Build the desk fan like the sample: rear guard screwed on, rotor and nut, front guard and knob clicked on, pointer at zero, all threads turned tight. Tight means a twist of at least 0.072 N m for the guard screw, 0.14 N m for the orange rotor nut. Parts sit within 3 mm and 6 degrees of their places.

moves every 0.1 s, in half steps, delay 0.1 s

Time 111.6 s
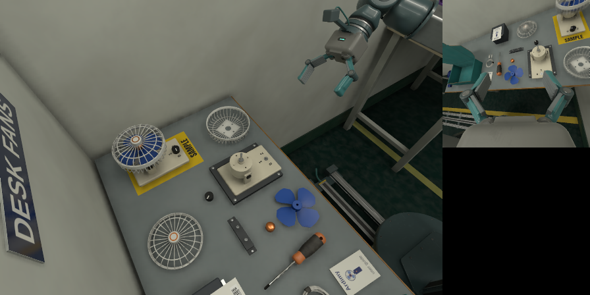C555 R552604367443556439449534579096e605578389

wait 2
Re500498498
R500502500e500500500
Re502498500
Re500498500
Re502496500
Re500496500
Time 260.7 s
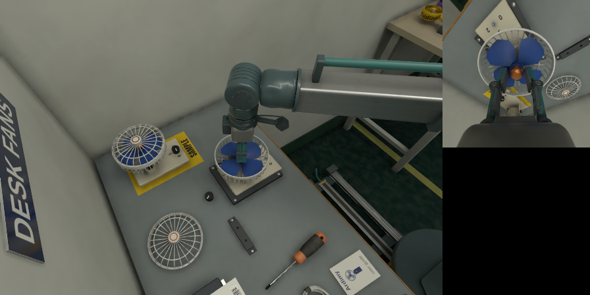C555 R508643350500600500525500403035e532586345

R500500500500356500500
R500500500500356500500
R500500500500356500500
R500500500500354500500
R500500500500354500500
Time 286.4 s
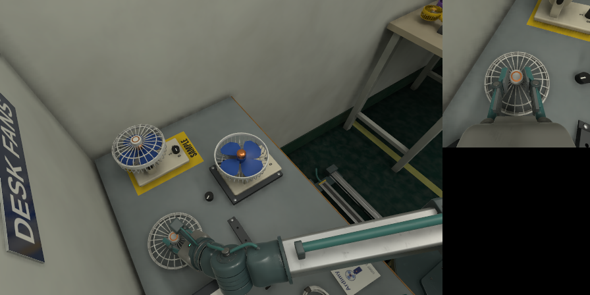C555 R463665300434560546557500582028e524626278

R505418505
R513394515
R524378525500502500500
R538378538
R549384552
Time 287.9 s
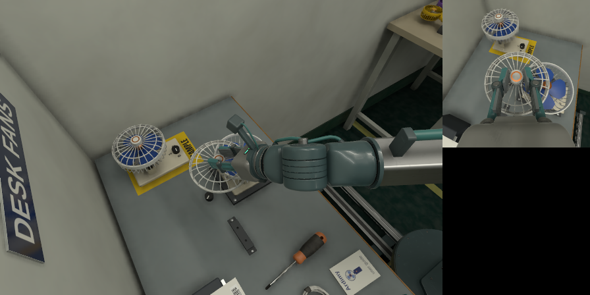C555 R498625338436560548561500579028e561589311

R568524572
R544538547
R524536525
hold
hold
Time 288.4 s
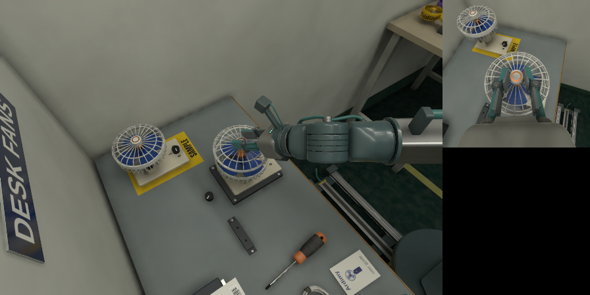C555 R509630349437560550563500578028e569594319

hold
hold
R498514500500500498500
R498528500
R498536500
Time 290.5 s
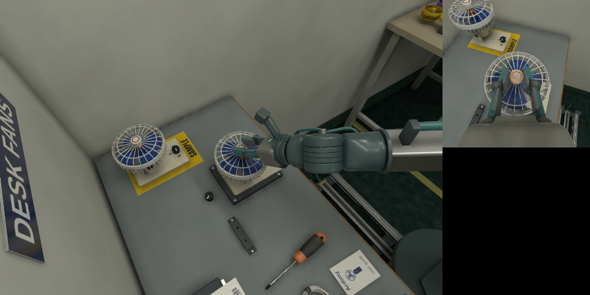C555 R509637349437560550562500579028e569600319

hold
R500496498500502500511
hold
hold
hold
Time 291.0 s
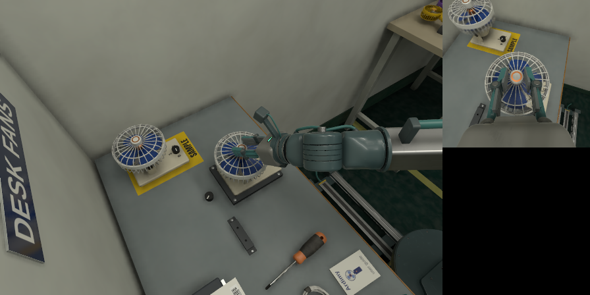C555 R509636349438560550562500578040e569599319

R500500502
R500488500
R496476497500502500500
R485464481500508500500
R468460463500518498500
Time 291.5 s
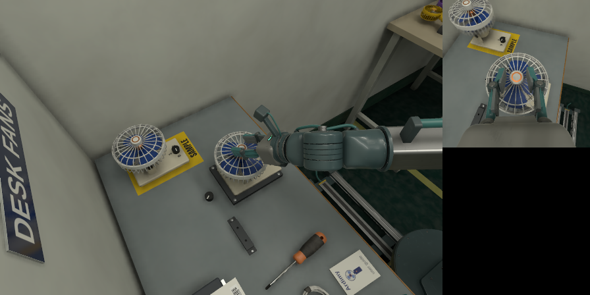C555 R509634349438560550563500578040e568597318

R447466437500530498500
R428478419500538500500
R417500405500548500500
R413520404500554500500
R421552413500562500500
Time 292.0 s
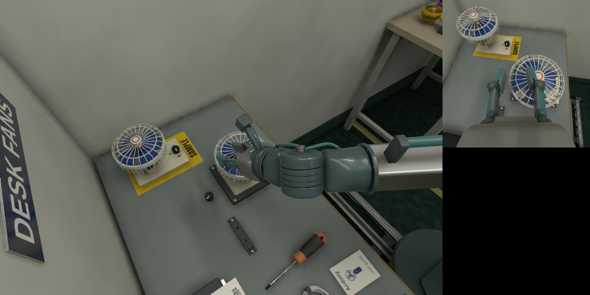C555 R495630333454561565582499558040e545594298

R432580430500568500500
R449608458498568500500
R465624481498564500500
R480628500498556500500
R488626510500548500500
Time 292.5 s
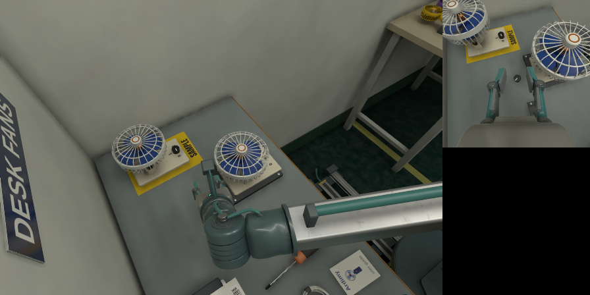C555 R485648325484562577598500520040e516612283

R494602511500536500500
R496578509500524500500
R499546506
hold
hold
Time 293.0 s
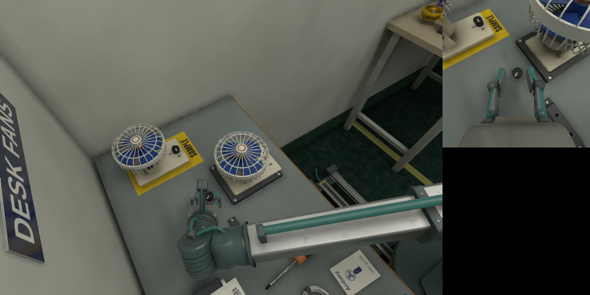C555 R483665327500562579600500500040e508626284

hold
hold
R500504508
R503510517498500500500
R503518525
R503526525
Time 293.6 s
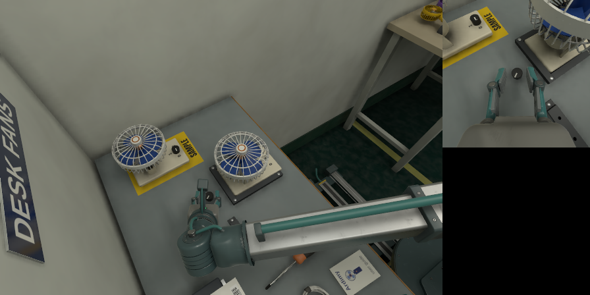C555 R484667329500562578600500500040e508627286

R502530519
R502530511
R501522504
hold
hold
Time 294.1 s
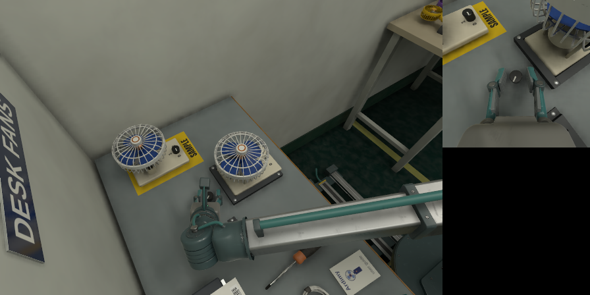C555 R484672331501562578600500500040e508631289

hold
hold
R500500500500500500461
hold
hold
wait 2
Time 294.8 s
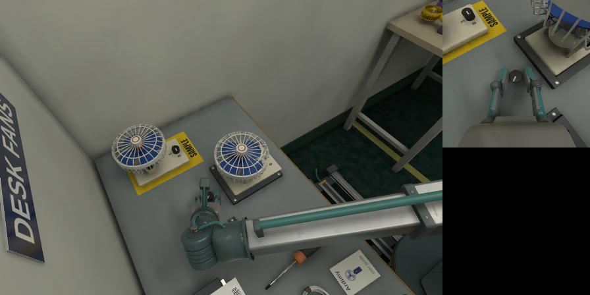C555 R484672331500562578600500500025e508631289

hold
hold
hold
R500490500
R500474498500498500500
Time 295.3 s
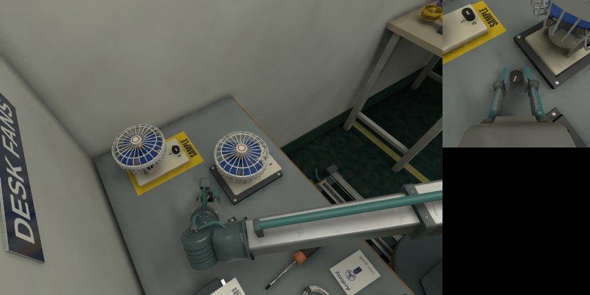C555 R484672331500562578600500500024e508631289

R510452490500492500500
R530432473500484500500
R552424451498476500500
R572424432494470501500
R592436432494464501500
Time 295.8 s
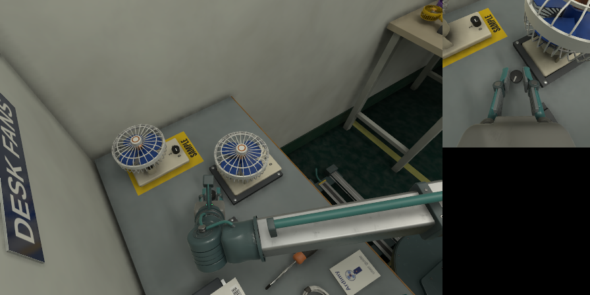C555 R489661326493563577600500509024e520619284

R612452448494460499500
R627470478498458500500
R633482507502456500500
R632494532506458503500
R631500552507458503500
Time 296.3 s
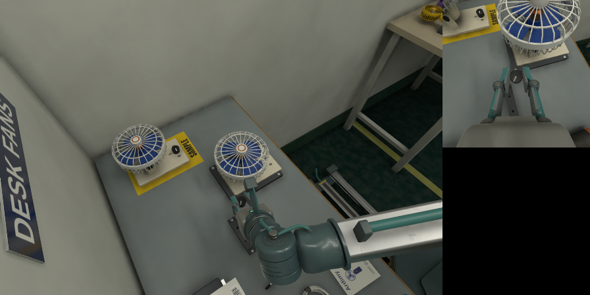C555 R512653320472564571593500536024e556612283

R623508569507460503500
R617510582507460505500
R602516593507458505500
R585520606507456505500
R553524616504456503500
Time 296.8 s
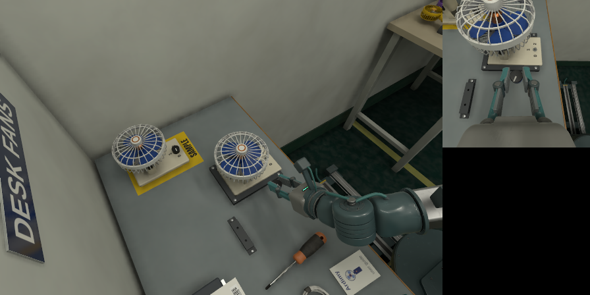C555 R536655335450560563579500562024e591616302

R511526622500456500500
R473528617496460497500
R445528604497464495500
R440524578497474495500
R451522552498482498500
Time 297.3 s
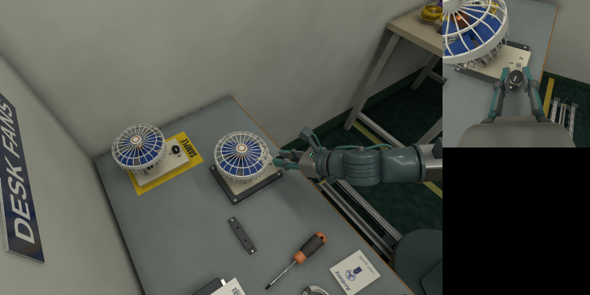C555 R534661359435561545557500582024e594620329

R470518529498490498500
R486512511
hold
hold
hold
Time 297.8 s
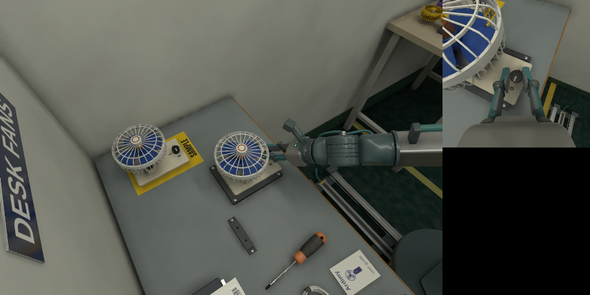C555 R530663362434562542553500585024e591621334

R498506500500504500500
R496512499500506500500
R496518499500506498500
R498518500
hold
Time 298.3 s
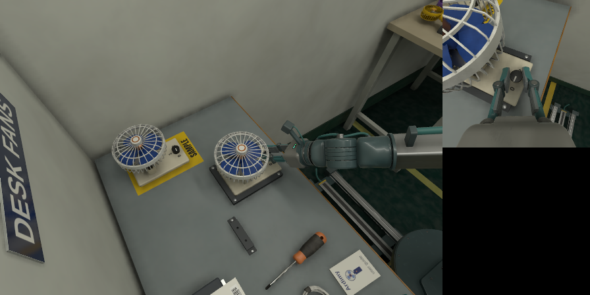C555 R529666362435562544556500583024e590623333

hold
R500504500
hold
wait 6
R498508502
R498514502
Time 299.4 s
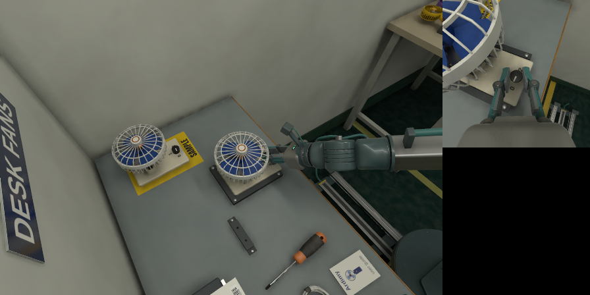C555 R530667362435562544556500583024e590624333

R498520502
R500522502
R500526502
R500530502
hold
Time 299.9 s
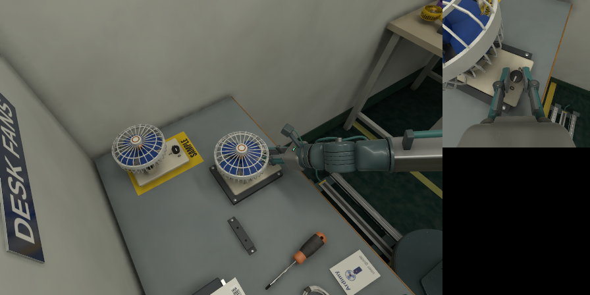C555 R530668362434561544556500583024e590626333

R498528502
hold
hold
hold
hold
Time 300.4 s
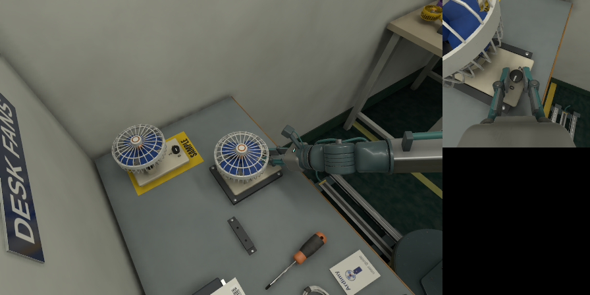C555 R530669362434561544556500583024e590627333

R498516502
R498510502
R498502502
R498496502
hold
hold
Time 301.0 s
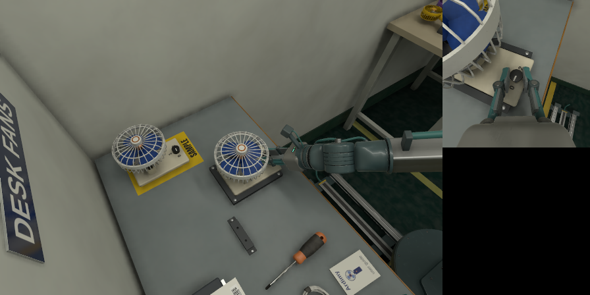C555 R530669362435562544556500583024e590626333

hold
R500496500
hold
hold
R500498500500502502515
hold
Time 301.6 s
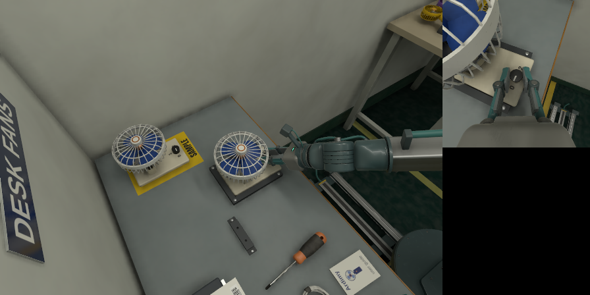C555 R529668362435563544556499583024e590625333

hold
R500500500500500500500
hold
hold
R502492500
R502478500
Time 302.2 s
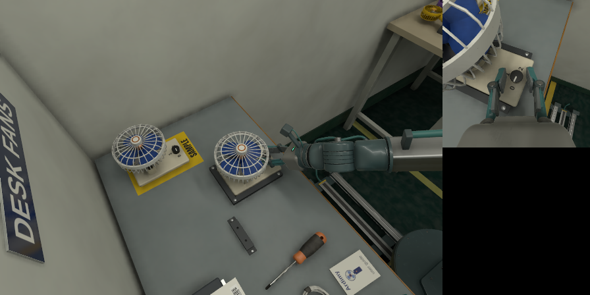C555 R529668362435562544556500583039e590625333

R513466509
R531460520
R555452533
R573436545
R582422548
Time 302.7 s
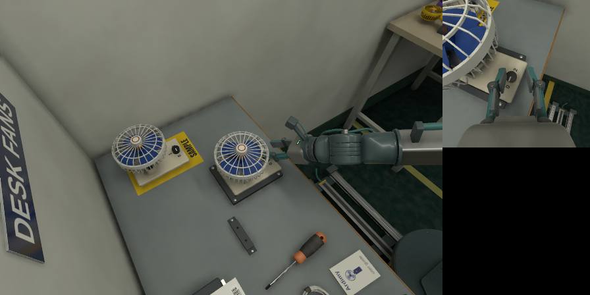C555 R536659367435562544556500583039e597617336

R582412550
R571418542
R555434533
R535456521
R518476512
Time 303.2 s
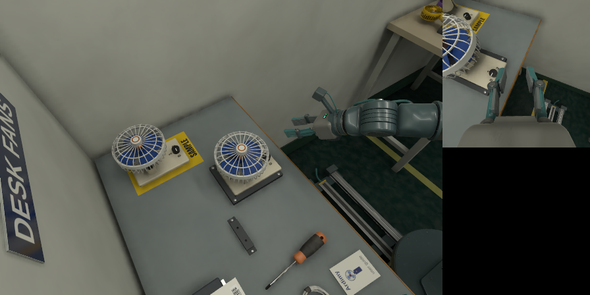C555 R549645374435562544556500583039e610604342

hold
R502496502
hold
hold
hold
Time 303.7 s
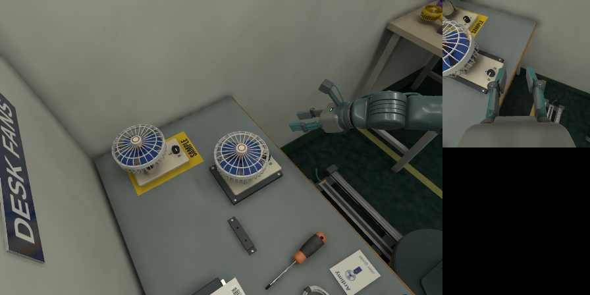C555 R551643375435562544556500583039e611603343

hold
hold
hold
hold
hold
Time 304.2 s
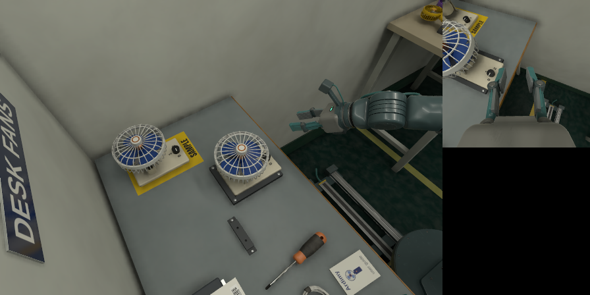C555 R551643375435562544556500583039e611603343

done
